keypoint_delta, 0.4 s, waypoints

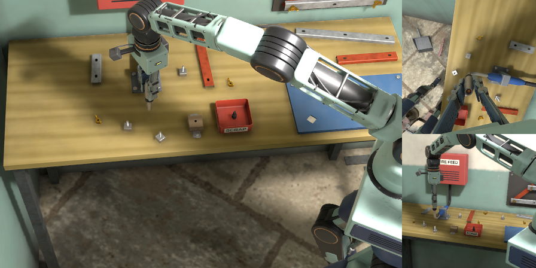R -76 1392 1084, 0 100 0, -55 0 83, 21. Camera 2342, 4 83 56, 100 -4 0

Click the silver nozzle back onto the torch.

R499515501493500521509500479
